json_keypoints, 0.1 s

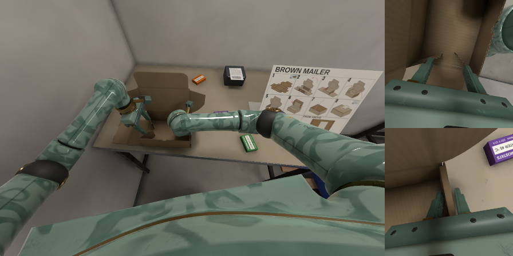R 474 -70 807, 43 -27 -86, -22 -96 19, 26. L 484 144 862, -4 -23 -97, -97 23 -1, 66. Base. Camera 132 -12 1359, 51 -9 -85, -17 -98 0
{"right": {"points": [421.6, -37.4, 909.9, 478.7, -48.2, 802.3, 468.4, -92.3, 811.2]}, "left": {"points": [489.0, 171.5, 978.8, 442.3, 154.1, 861.4, 526.0, 134.7, 862.5]}, "base": [0.0, 0.0, 0.000]}

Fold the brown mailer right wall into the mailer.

{"right": {"points": [425.3, -48.9, 911.6, 480.5, -47.2, 802.6, 470.0, -91.9, 806.3]}, "left": {"points": [488.6, 171.0, 971.6, 442.3, 154.5, 853.9, 526.6, 134.9, 855.3]}}
